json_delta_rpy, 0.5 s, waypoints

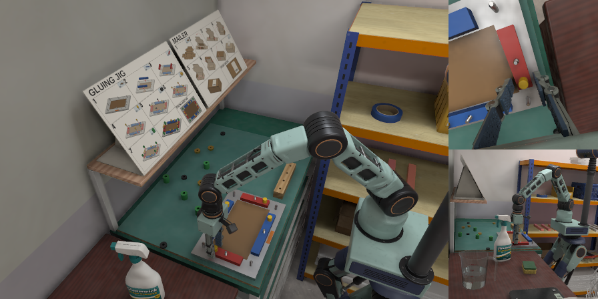R 514 241 63, 0 0 -100, 6 100 0, 42. Base. Camera 186 829 1010, 34 -71 -62, -91 -41 -3

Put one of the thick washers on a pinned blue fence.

{"arm": {"position": {"x": 10.7, "y": 1.6, "z": 22.6}, "rotation": {"roll": 0.0, "pitch": -1.0, "yaw": 0.0}}, "base": {"forward": -0.1, "left": 0.2, "turn_left": 0.0}}
